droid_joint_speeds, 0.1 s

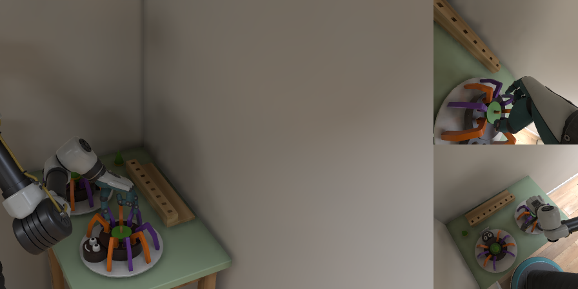R joints -33 40 123 -7 -93 74, 219 -467 114, -26 -17 -95, 53 -85 1, 43, tips 15 7 124, 15 85 126, 6 44 70, -10 41 60, -21 40 55. Torso joints 460. Base. Camera -977 -865 1156, 84 10 -54, 16 -98 7

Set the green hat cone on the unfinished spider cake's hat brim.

[0.72, -0.29, -0.01, 0.12, 0.09, -0.77, 0.57, 0.000, 0.000, 0.000, 0.000, 0.000, 0.000, 0.000, -0.011, 0.005, 0.000, 0.000, 0.000, 0.000, 0.000, 0.000, 0.000, 0.000, 0.000, 0.00]
